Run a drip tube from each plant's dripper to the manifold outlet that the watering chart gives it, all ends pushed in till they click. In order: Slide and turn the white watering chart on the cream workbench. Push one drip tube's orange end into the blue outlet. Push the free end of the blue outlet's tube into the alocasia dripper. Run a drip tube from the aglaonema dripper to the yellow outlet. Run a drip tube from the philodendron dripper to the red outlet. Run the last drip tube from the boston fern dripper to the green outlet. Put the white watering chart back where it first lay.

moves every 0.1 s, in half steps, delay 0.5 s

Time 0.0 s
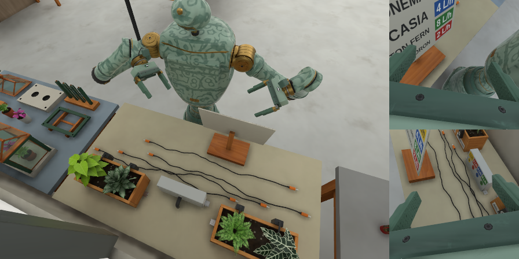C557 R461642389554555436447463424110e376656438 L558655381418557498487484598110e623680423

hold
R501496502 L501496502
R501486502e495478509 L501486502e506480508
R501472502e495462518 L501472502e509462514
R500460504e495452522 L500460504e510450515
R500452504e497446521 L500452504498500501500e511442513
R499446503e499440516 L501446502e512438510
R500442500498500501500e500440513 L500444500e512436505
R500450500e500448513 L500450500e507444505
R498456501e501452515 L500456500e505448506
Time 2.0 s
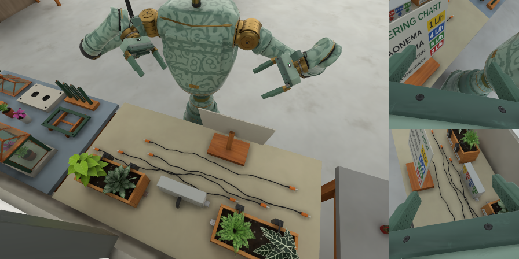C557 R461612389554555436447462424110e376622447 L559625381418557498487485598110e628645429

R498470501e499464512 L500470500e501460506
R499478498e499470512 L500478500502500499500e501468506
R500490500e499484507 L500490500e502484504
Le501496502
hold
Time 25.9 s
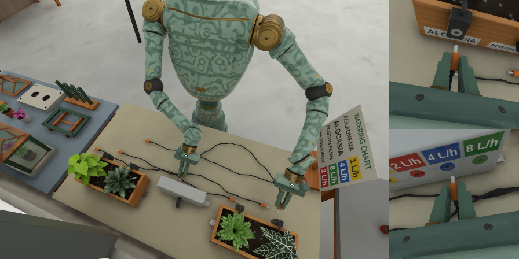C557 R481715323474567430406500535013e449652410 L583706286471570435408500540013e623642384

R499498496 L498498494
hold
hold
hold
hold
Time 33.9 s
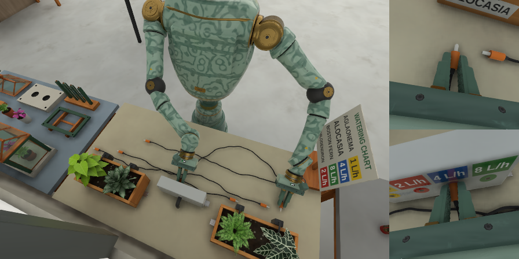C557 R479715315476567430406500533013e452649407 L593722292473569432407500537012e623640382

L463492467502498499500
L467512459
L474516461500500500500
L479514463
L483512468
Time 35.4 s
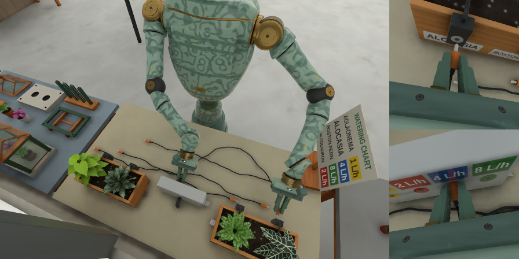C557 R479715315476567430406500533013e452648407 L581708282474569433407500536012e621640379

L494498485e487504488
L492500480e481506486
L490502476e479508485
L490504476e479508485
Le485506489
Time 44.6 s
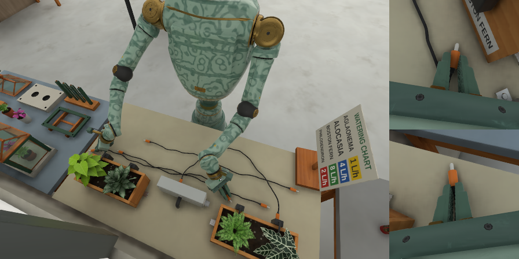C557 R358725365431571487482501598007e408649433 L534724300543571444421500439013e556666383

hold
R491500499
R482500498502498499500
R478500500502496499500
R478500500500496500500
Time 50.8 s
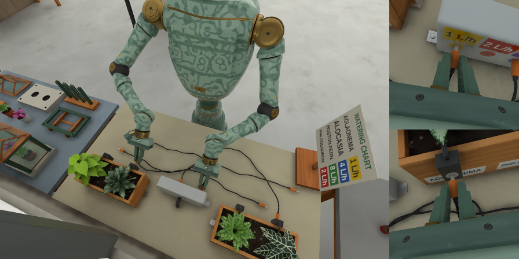C557 R426707339476571434406500534013e404646434 L504716308476573436406501535013e577664379

R498500494 L497500493
R501498504 L501498502
R502498506 L501498504
hold
hold
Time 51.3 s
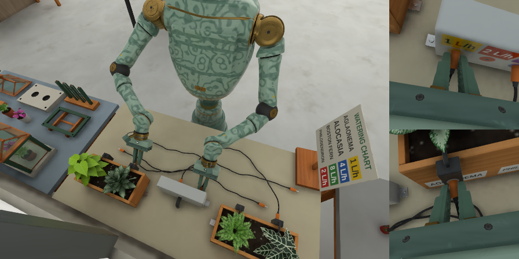C557 R426707337476571434406501534013e405646432 L503716306477574437406501535013e576664378

R501498504500500500518 L501498502500500500518
hold
hold
hold
R501496504500502500500 L501496502
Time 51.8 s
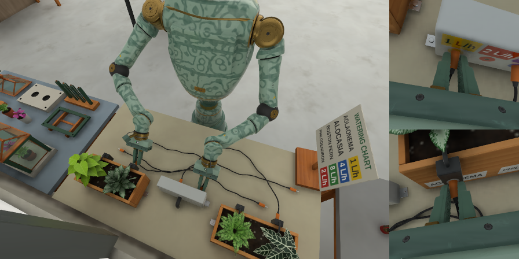C557 R426707337476571433406501534013e404646433 L503716306476573436407501535013e577664378

R505480519500508500500 L508484514498494501500
R506464536502516499516 L515468526498488501507
R498464539502524499500 L524464527500484500500
R488476530502530499503 L531468518500482500512
R480490521501536497500 L541478501500478500500e504514522
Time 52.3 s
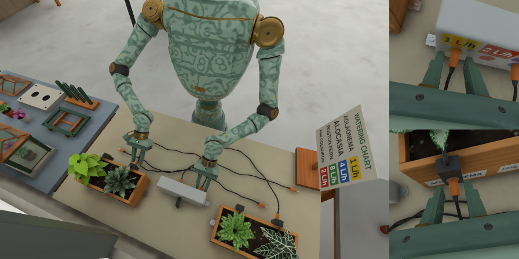C557 R426707338476571433406501534031e404646434 L503716307476573436407501536031e577664378

R474498515501538497500 L551484488499472498500e501512519
R470502516501538497500 L556488484499470498500e501508513
R470502516501538497500 L558488484500472500500e503504512
R472504517501540497500 L558490484500472500500e502504510
R472504517502538499500 L558494484499470498500
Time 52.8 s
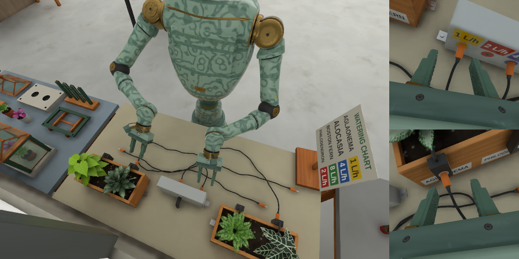C557 R424700346463572441417502555050e404649437 L510708311486573433402500521050e581667384

R472508517502538499500 L560496483499470498500
R473510519501538497500 L558496484500470500500
R473512519501538497500 L558500484498472501500
R473512519502538499500 L558502484497472499500
R474514517501540497500 L558504484499470498500
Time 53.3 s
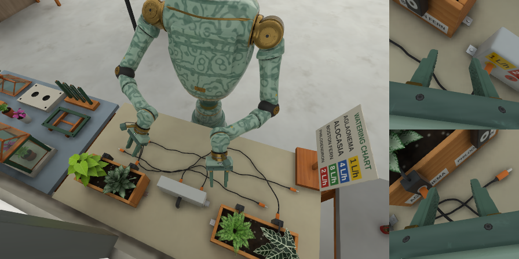C557 R417701349448574457438503579050e409652436 L524705307502572431400501498050e581668386

R476514516501540497500 L558506484500470500500
R475516514501538497500 L556510484500472500500
R475516512502536499500 L556512484499472498500
R477516511501538497500 L556512484499470498500
R476516510501538497500 L556514484500470500500
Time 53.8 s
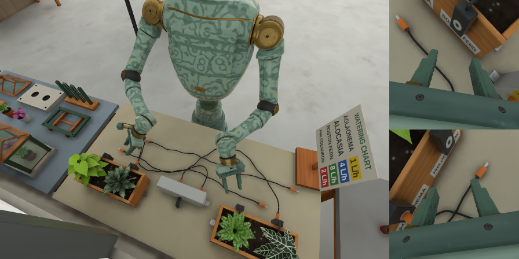C557 R409704355438575478470503595050e416656433 L539705302521571433404501471050e581669388

R477518507501538497500 L555516482500472500500
R477518507501538497500 L555520482500472500500
R476516505499538498500 L554520483498472501500
R477516503499534498500 L548518485498474501500
R488510503499522498500 L531510492499484498500
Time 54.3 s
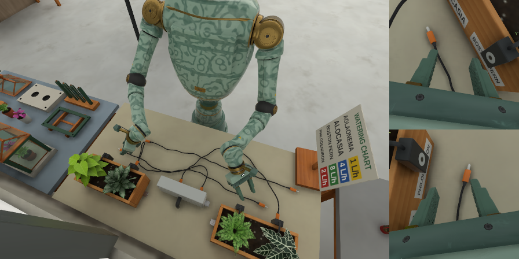C557 R403709358436577502506502600050e423657427 L555708298538571441416501446050e579669387

hold
L501498502500498500500
L499498503
hold
hold
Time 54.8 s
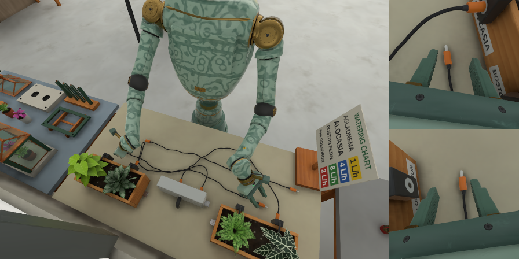C557 R396714359442578524538500592050e429652417 L569713293552571451431500427050e576667382

R494514511503492501485 L507516497500500500485
R488530520503484501477 L513532495500500500478
R487536520501482502500 L513536495
R491532514500486500500 L507530497
R495526509500492500500 L504526499
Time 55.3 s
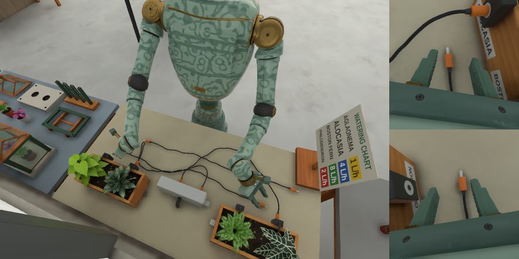C557 R396714359443578524539501592050e430651415 L569713293552570452433500426050e575666381

R498524505 L502522499
R501518502 L500518500
R500512500 L498512501
R500506500 L498506501
hold
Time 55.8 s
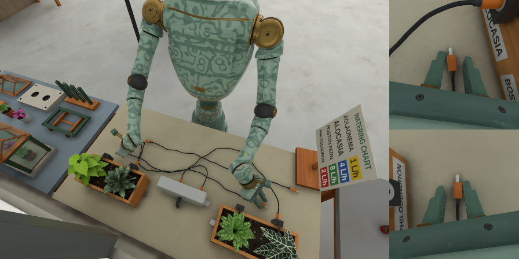C557 R394721363440578518528500596027e427655421 L572721292553570452433500426028e576665380

hold
R500500500500500500473 L501500502500498500472
hold
hold
hold
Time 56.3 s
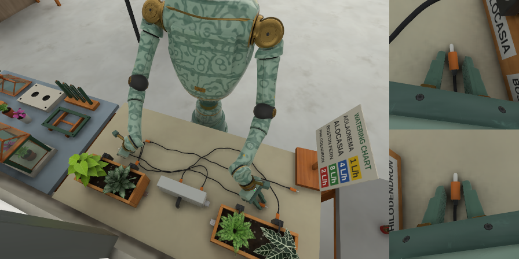C557 R394725363440578518528500596027e428655420 L572725292553570452433500426028e575665379

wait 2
R500472504500492500500 L497478508500506500500
R499448509500482500500 L492454518500512500500
R498442516500476500500e452514558 L483446528500516500500
R500448517500472500500 L470452533500520500500
R501456514502468499500 L456462535500524500500
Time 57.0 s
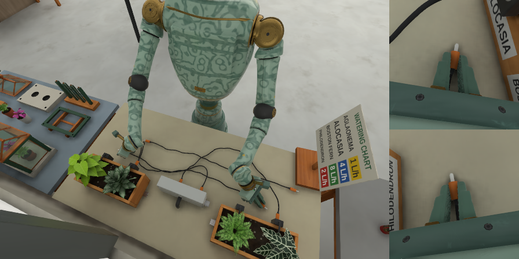C557 R394725363440578518528499596012e428654420 L572725292553570453433500426012e574665379

R503460512503466501500 L444466537502528499500
R504462511501464502500 L436470540501530497500
R504466511500464500500 L432472540499530498500
R504470509500464500500 L429474539500532500500
R502476506500464500500 L430478536500532500500
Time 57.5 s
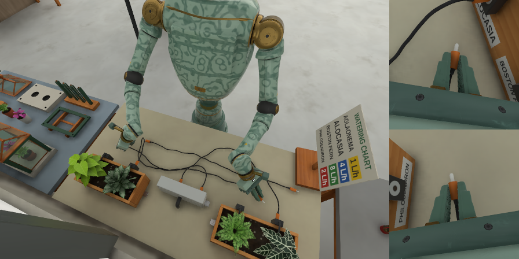C557 R394713366438578505508500600012e419658432 L566714298545571446424500435012e580668386

R503478503500464500500 L430484534500532500500
R503480501500464500500 L427488533501532502500
R502486499500464500500 L426492531501530502500
R501490497500464500500 L427496527500530500500
R500494496500464500500 L423502524500532500500
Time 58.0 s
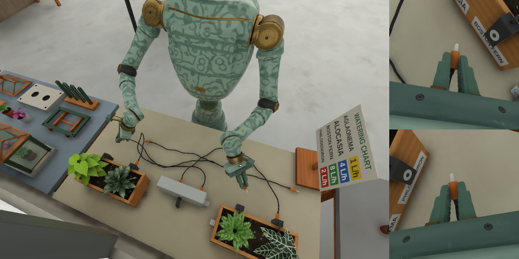C557 R395704368439578484475500597012e408656444 L549706308529571436409501459012e583671394

R500496494500464500500 L425508521503532501500
R499502492499464498500 L424512519503532501500
R499504487499464498500 L421516518501532502500
R499508487500464500500 L422520516501532502500
R497510486500464500500 L425522512500530500500
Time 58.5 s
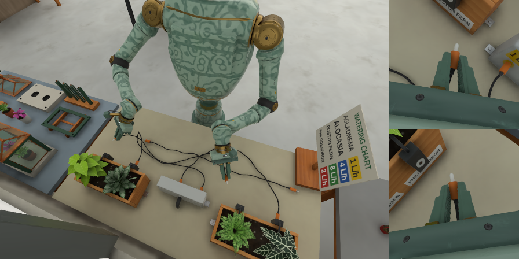C557 R396700368447577465444499583012e399650453 L529704317510571430401501487012e583672395

R496514484500464500500 L428524507500528500500
R495514483499468498500 L434522502501526502500
R495516476499474498500 L450520492501520502500
R491514471500480500500 L467518481501514502500
R489514468500486500500 L481516473501508502500
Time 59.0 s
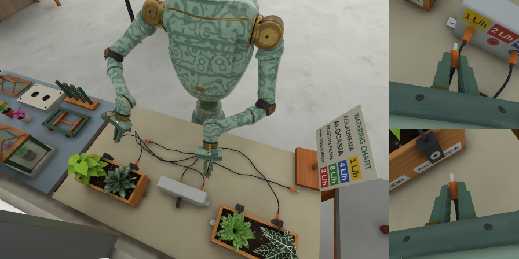C557 R396701365462577450420499560012e393643458 L508709321489572432401501516012e579671391

R489512468500492500500 L487512473501506502500
R495508481500496500500 L493506483
L500500494
R500498500
hold
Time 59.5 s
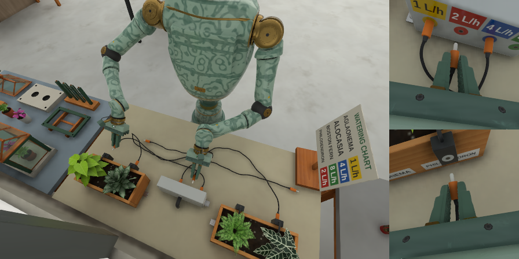C557 R394706358476578442407499537012e391640456 L494715319477572435406500534012e572668384

hold
L500500500
hold
hold
hold
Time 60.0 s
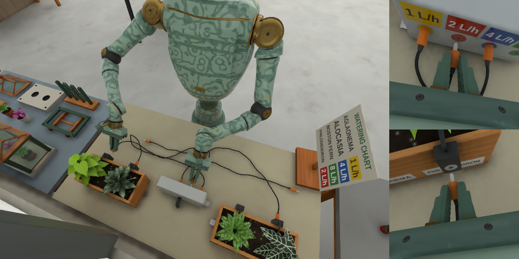C557 R393707355477578441407499536012e392640454 L493716316475572436407500536012e571667382

hold
R497500499500498500500 L497498499497506499500
R496500495497498499500 L497498497496510500500
R497500497 L499498498496508501500
hold
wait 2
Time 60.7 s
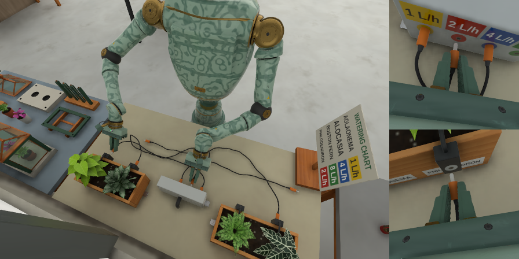C557 R393707355477578441407499536012e392640454 L493716316475572436407500536012e572667381

hold
hold
R499500496 L499500496
R498498494503498501500 L497498493501500502500
R497498493 L496498491
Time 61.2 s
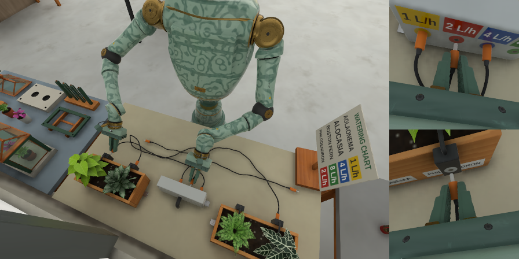C557 R392708354478577440406500535012e392640454 L493716316472571435409500541012e573666381

R496498491 L498500490
R497498488 L496498491
R497498486 L495498487
R493502483 L493500481
R493502477 L491502478
R493504477 L489504478
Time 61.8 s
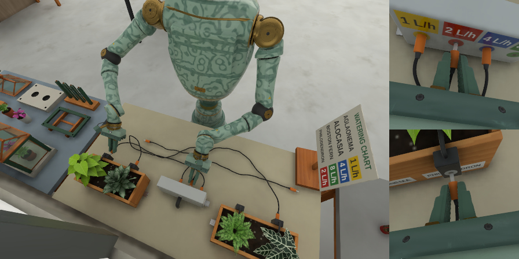C557 R392708353478578441406499534012e392640453 L492716314471571436409500541012e572666380

R492506473 L488504475
L488506475
L492504484
R497502493 L497502493
R501500502 L498500501
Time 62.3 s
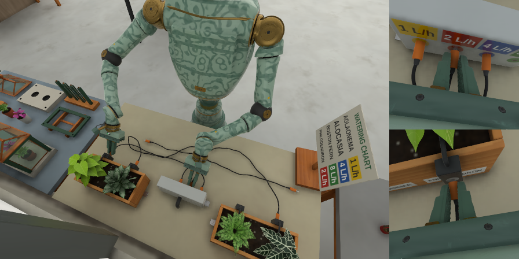C557 R391708351478578442406499534012e393640449 L491716312472571436408500540012e570664378

R501500504 L501498502
L501498502
hold
hold
R501500502500500500518 L501498502500500500518
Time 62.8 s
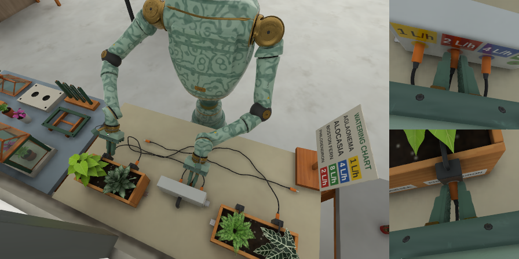C557 R390708350478578442406499534013e393640449 L491716311472571436408500540012e569664378

hold
hold
hold
R504486509500504500500 L507490508500496500500
R510468526500512500500 L518472525500488500500
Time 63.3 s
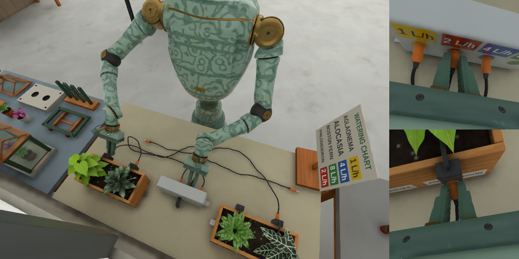C557 R390708350478578441406499534013e393640450 L491716311471571436408500540012e570665378

R517460536498520501515 L536460531500480500515
R522468534499526503500 L558464522500474500500
R525482525499530503505 L576474509500470500514
R530494516500534504500 L589482497499466498500
R531500514500538504500 L598486492499462498500
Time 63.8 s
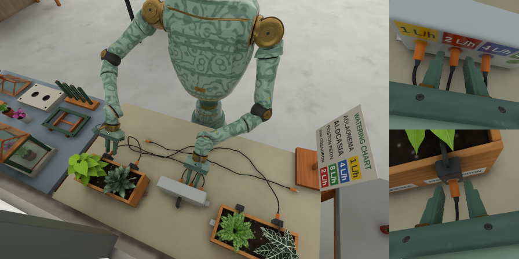C557 R391705352476578442407499538031e392639452 L493713314474571435407499537030e572666380

R532502515500538504500 L602488492500460500500
R533502517499538503500 L604490491502462499500e524510534
R534504516499538503500 L604492491502462499500e521508531
R534506516500536504500 L605494493499460498500
R534508516500536504500 L603496494499462498500
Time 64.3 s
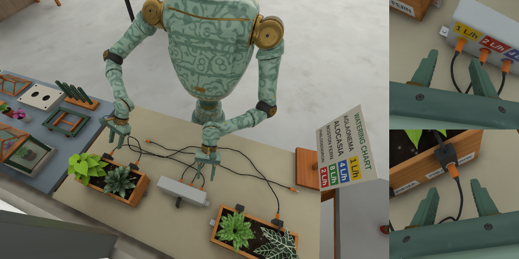C557 R397700358460576449420498560050e393643453 L510706316491571430401500513049e579669386

R534508516498538505500 L603500494500462500500
R535510518498538505500 L603502494500460500500
R537512518500536504500 L603504494501460497500
R536514516499538503500 L603508494501462497500
R534516516499538503500 L601510495500462500500
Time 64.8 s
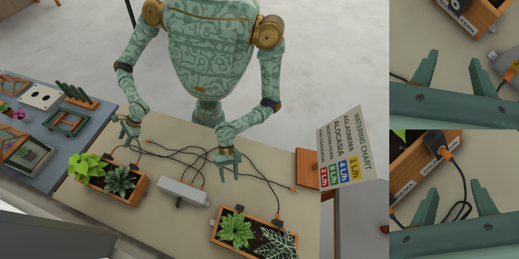C557 R405701363443574465445497583050e404653447 L537704313515571431402499478049e586671394

R535516518500536504500 L600512497500462500500
R538518519500536504500 L600516497502462499500
R538520519498536505500 L600518497502462499500
R537522518497538503500 L600520497500462500500
R537522518499538503500 L598520498500462500500
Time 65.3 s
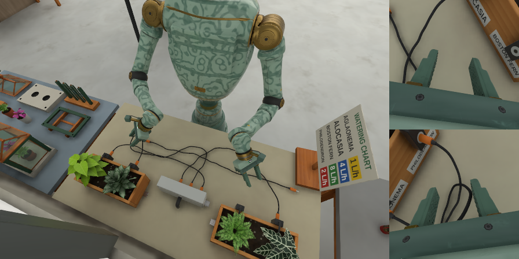C557 R415704367432572486477498597050e421664441 L564705311537571440415500447049e590671398

R537522518499536503500 L595520497500462500500
R538522519500536504500 L595522497500462500500
R530518516499528503500 L573518499500472500500
R516508507 L535508501500486500500
R503502503500502500500 L507500502
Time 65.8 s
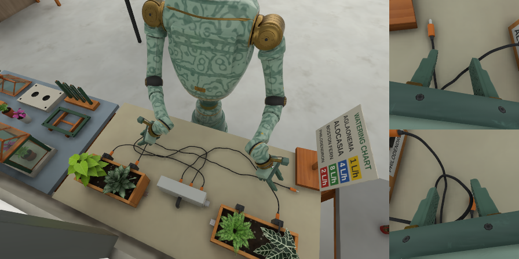C557 R424709372429570509512498599050e441670437 L591710310555571457439500421049e593670398

hold
hold
hold
R503476503500496500500
R504456509500492500492
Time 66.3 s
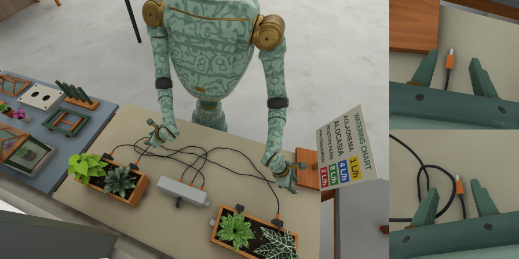C557 R431714375432568525534499594050e455669432 L609714309564571472459500409049e594668394

R504464522498486501500
R505486535498478501485e496526562
R507502545500470500500e490528577
R506508547501468502500e478524580
R504506533501478502500
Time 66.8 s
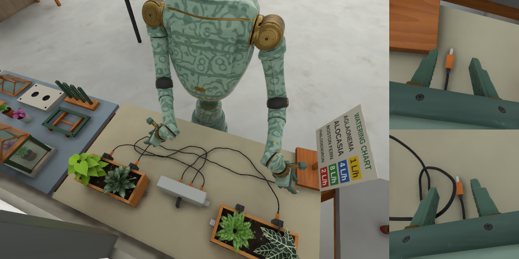C557 R431710376431569524532499595050e456669432 L609714309564571471459500409049e593668394

hold
hold
L500500500
hold
R500504511500500500497
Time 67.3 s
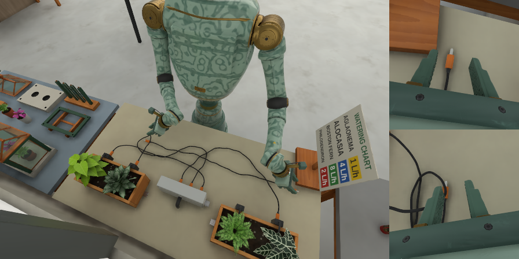C557 R433708386428569506509500600033e453676451 L609714309564571471459500409049e593669394

R498510529
R492522535
R487538527
R483546507500502500500
R480538487
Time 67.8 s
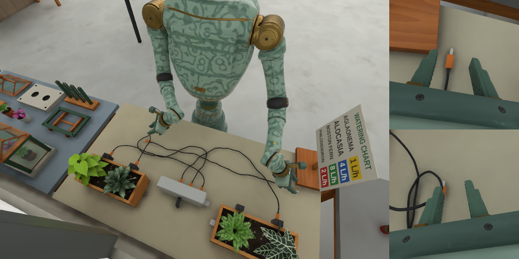C557 R433708386428569506508500600032e453676451 L609714309564571471459500409049e593669394

R479524469
R479510459
R481502452
R482498449
R484498455
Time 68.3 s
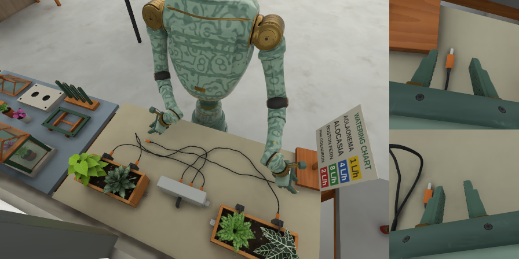C557 R430718390427568507509500600030e448676455 L609714309564571471459500409049e593669394

R495500470
R507500486500500500503
R520500501
R521500509
hold
